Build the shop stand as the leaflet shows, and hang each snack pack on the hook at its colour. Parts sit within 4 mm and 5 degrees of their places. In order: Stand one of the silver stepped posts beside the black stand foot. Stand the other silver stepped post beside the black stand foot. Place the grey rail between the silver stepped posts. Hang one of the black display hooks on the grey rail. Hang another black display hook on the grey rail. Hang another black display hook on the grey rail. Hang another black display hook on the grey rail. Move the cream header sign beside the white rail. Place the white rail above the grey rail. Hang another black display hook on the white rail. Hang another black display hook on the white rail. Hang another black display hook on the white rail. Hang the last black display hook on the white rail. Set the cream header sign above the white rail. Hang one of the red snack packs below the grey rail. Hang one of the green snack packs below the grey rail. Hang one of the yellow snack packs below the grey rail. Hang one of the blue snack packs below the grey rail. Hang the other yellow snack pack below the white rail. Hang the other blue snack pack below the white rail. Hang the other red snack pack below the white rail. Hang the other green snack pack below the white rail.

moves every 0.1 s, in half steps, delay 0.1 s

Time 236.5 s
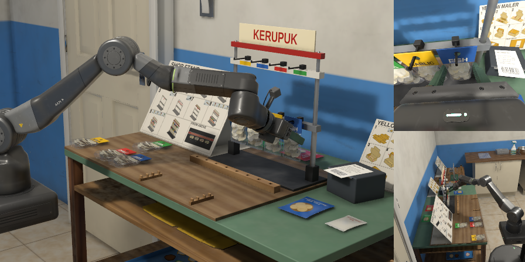C515 R567617676567550555563500423063e442555667

R496498501
hold
hold
hold
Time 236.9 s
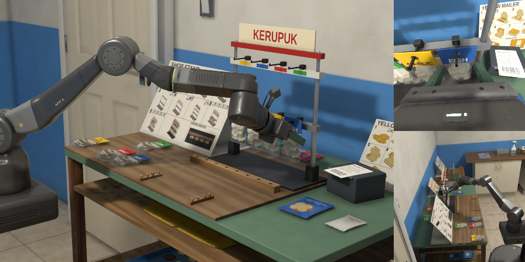C515 R567617676567550555563500423067e442555668

hold
hold
hold
hold
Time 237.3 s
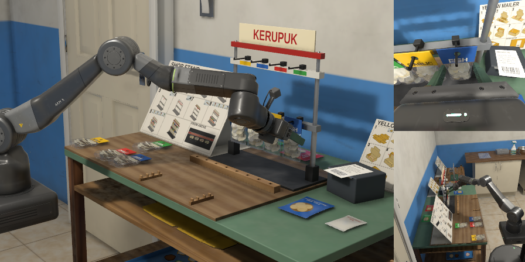C515 R567617676567550555563500423067e442555668

hold
R496498499
R491498495
R482496487
